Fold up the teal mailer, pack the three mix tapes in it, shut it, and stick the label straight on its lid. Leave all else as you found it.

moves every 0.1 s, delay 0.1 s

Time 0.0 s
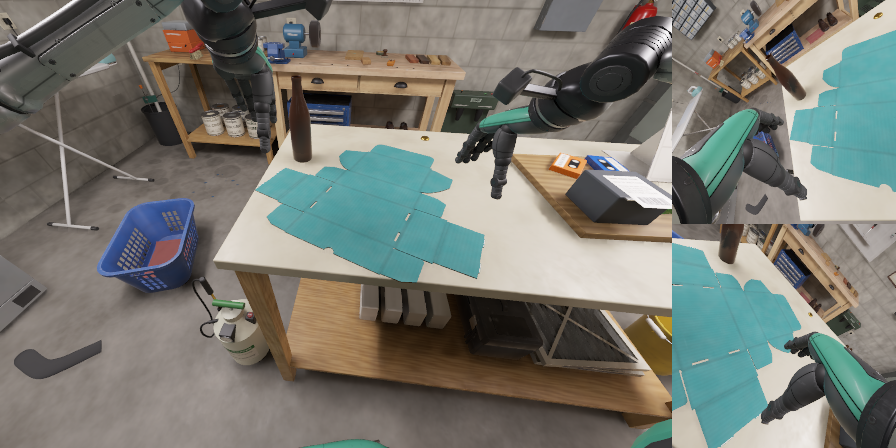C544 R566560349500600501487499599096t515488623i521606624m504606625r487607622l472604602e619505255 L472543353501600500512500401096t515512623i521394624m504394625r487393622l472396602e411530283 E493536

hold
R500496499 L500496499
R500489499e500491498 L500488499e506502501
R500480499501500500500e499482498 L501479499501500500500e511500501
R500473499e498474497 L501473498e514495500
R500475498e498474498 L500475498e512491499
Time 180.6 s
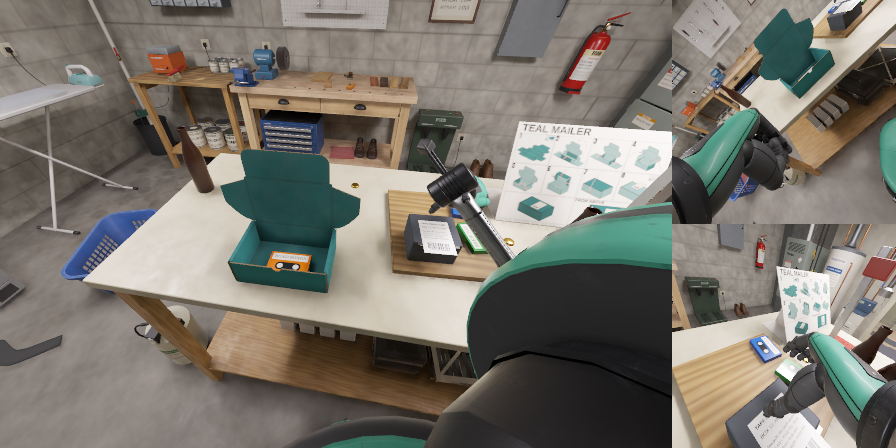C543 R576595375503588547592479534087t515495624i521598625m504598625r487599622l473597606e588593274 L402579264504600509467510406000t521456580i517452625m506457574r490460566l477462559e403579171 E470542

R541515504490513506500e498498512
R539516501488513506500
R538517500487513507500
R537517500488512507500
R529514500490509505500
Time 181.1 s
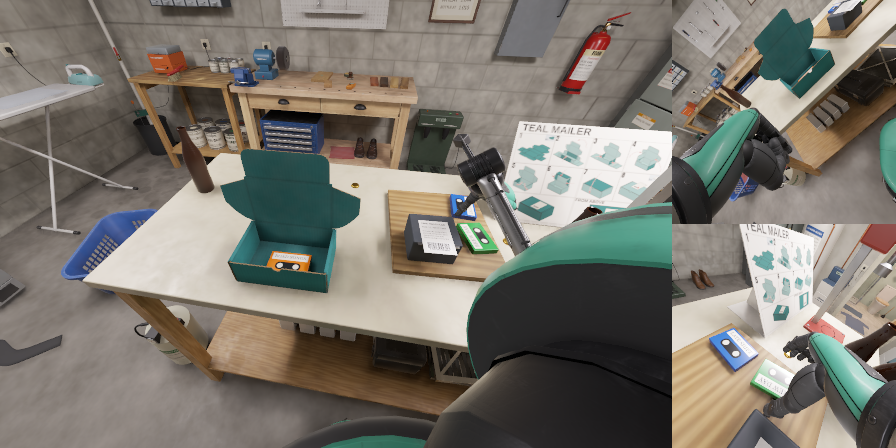C543 R596603376501596529599495514087t515495624i521598625m504598625r487599622l473597606e587592280 L402579264504600509467510406000t521456580i517452625m506457574r490460566l477462559e403579171 E470542

R519509500493506503500
R509503500
hold
hold
hold
R496520504500501500500
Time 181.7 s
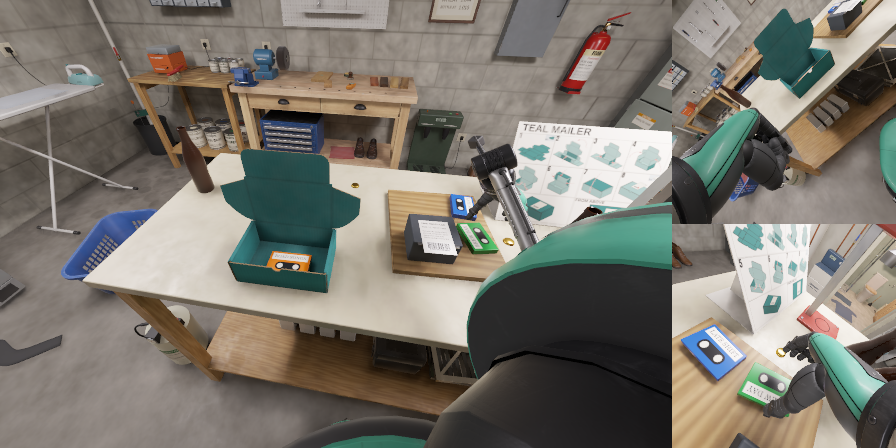C543 R603606375499598521600500507087t515495624i521598625m504598625r487599622l473597606e587590284 L402579264504600509467510406000t521456580i517452625m506457574r490460566l477462559e403579171 E470542

R494538507e493506496
R494540506e494506495
R497529503
R498521501
R500516499
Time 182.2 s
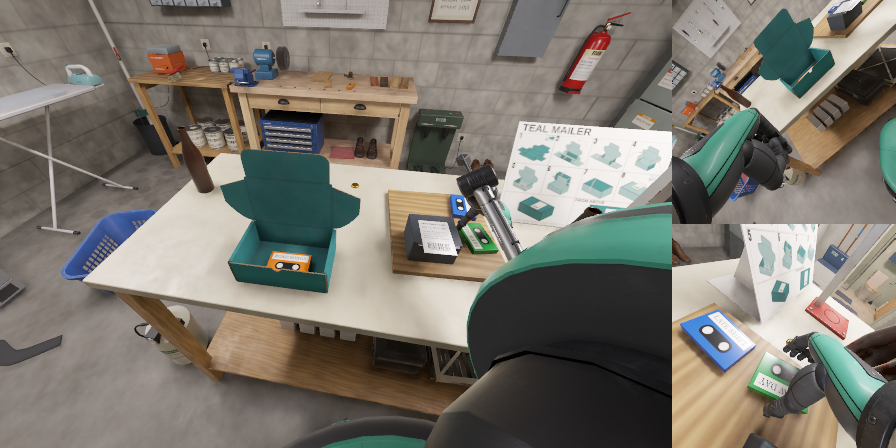C543 R601620378499598521600500506087t515495624i521598625m504598625r487599622l473597606e584593282 L401579264504600509467509406000t521456580i517452625m506457574r490460566l477462559e403579170 E470542

R500510499
R500505500
hold
Rm501501500
R500501500
hold
Rt501503500i500497500m500497500r500498500l500497501
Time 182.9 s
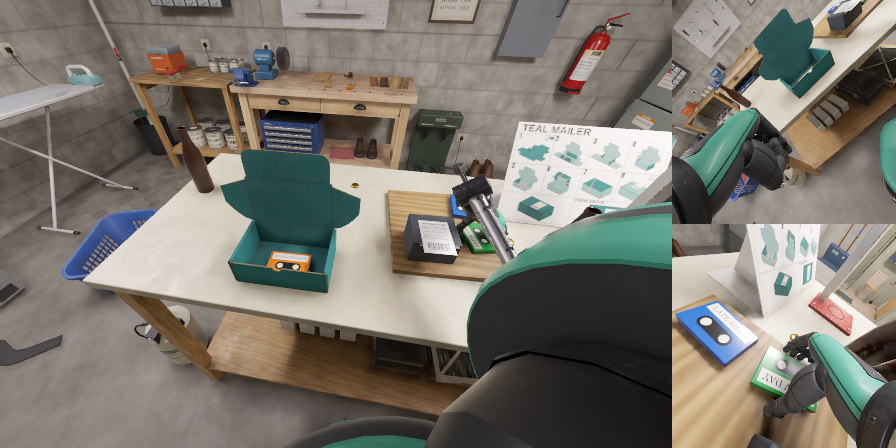C543 R601625378499598521600500506088t514495624i521598625m504598625r487599622l473597606e583594282 L402579264504600509467510406000t521456580i517452625m506457574r490460566l477462559e403579171 E470542

Rt501508500i500492500m500491500r500493500l500492503
Rt500512500i500488500m500487500r500489500l500488503
Rt500512500i500489500m500487501r500489500l499496501
Rt500510500i500490500m500488501r500489500l499504499
Rt500512500i500496500m500499500r500496500l499505499
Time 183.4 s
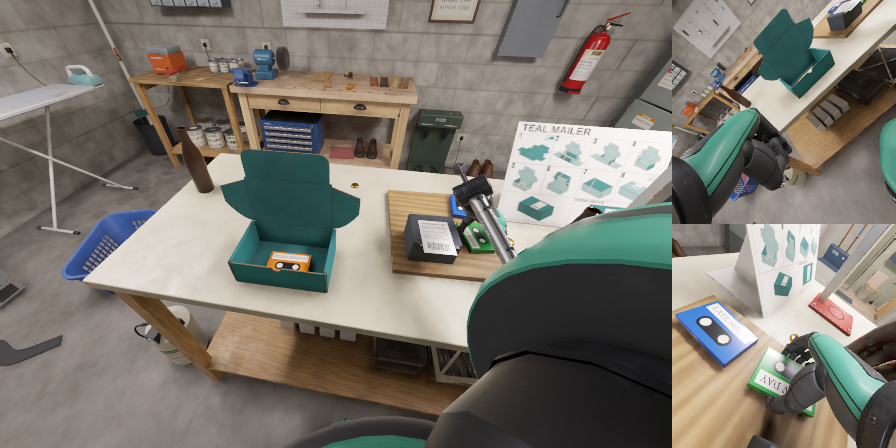C543 R601625378499598521600500506067t515505624i521587625m504588625r487587622l473585610e583594282 L401579264504600509467510406000t521456580i517452625m506457574r490460566l477462559e403579171 E470542

Rt501526498i500489500m500496499r500497500
Rt502537494i500483499m500494499r500496499
Rm500492499l500499500
Rt501536493i500478498m500488499
Rr501494500l500499500
